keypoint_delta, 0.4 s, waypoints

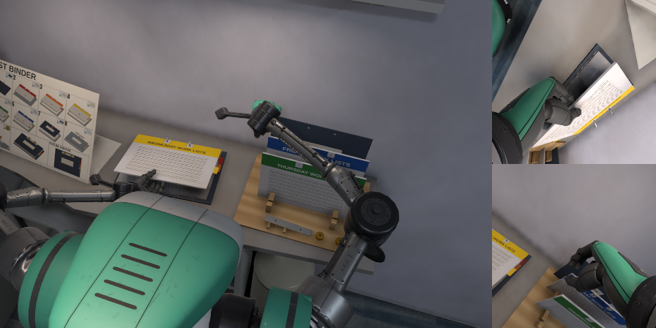R 78 913 872, 2 99 15, 12 -15 98, 18, tips 15 30 125, 23 63 125, 7 63 125, -10 40 66, -21 39 60. L -237 1133 866, 37 16 91, 13 -98 11, 0, tips 16 -37 124, 21 -52 126, 4 -51 124, -12 -48 122, -27 -49 109. Base. Camera 2050, 4 77 63, 100 -5 0

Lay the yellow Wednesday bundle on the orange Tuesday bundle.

R604511440503501512513494518t500499499i499500500r500500500l500500500 L501493501499528496498527492t502464481i498525486m501504499r501506497l500500500 B500500500
